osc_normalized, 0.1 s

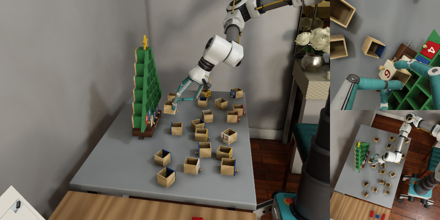R 608 -62 118, 52 -3 -85, 85 -6 52, 44, tips 0 30 179, 25 12 202, -25 12 202. Camera 515 976 653, 12 -88 -47, -99 -12 -5

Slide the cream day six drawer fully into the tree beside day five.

[0.043, -0.010, -0.009, -0.002, -0.009, 0.026, 0.66, 0.000, 0.000, 0.000, 0.000, 0.000, 0.000, 0.000, 0.000, 0.000]
